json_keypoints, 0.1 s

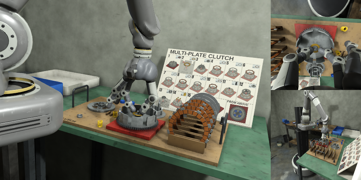R 491 40 86, 0 0 -100, -39 92 0, 13, tips 0 -19 176, 30 100 174, 0 18 178, -30 101 174. Camera -69 -545 360, 66 71 -25, 74 -66 7
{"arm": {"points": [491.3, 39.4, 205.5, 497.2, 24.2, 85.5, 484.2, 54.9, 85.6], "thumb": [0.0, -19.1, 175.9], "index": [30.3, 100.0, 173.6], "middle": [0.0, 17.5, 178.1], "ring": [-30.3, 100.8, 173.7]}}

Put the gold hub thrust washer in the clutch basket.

{"arm": {"points": [491.6, 39.6, 198.2, 495.2, 30.6, 78.1, 487.4, 49.0, 78.2], "thumb": [0.0, -14.7, 174.2], "index": [30.3, 99.7, 173.8], "middle": [0.0, 10.9, 175.5], "ring": [-30.3, 100.7, 173.8]}}
